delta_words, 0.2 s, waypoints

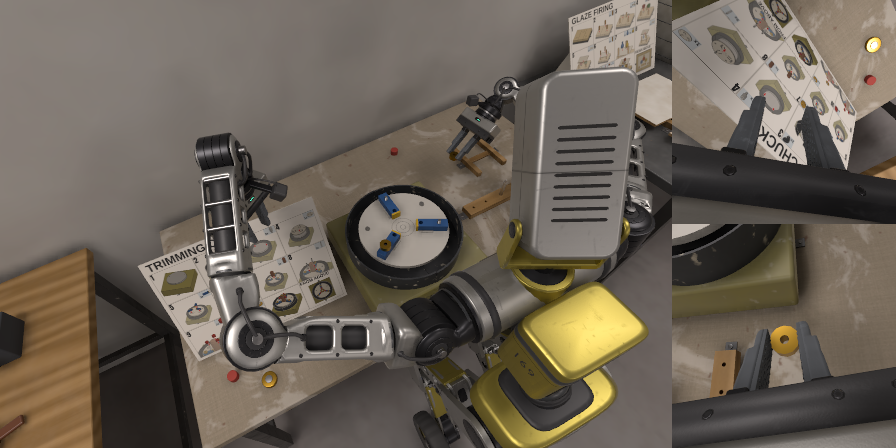R 267 752 781, -64 65 -41, -54 -1 84, 25. L -231 573 422, 0 100 0, -47 0 -88, 37. Base. Camera 895, -10 80 59, 99 12 0

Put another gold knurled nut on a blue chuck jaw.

R left 23 up 18 near 48 ccw 16 close 25 L right 0
